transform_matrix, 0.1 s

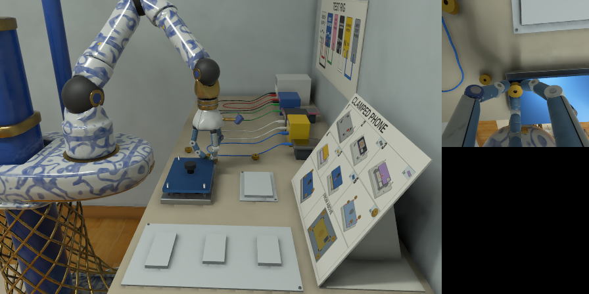R 407 34 57, 1 0 -100, -56 -83 -1, 20, tips 0 -19 146, 16 9 146, -15 9 145. Base. Camera 500 -982 505, -5 92 -38, 100 5 -1
matrix: 0.826 -0.564 0.013 0.407 -0.564 -0.826 0.005 0.034 0.008 -0.011 -1.000 0.057; gripper: 0.020; thumb: 0.000 -0.019 0.146; index: 0.016 0.009 0.146; middle: -0.015 0.009 0.145
base: 0.000 0.000 0.000

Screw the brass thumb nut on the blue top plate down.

matrix: 0.547 -0.837 0.014 0.409 -0.837 -0.547 -0.001 0.034 0.008 -0.011 -1.000 0.058; gripper: 0.006; thumb: 0.000 -0.018 0.145; index: 0.014 0.008 0.145; middle: -0.013 0.008 0.144
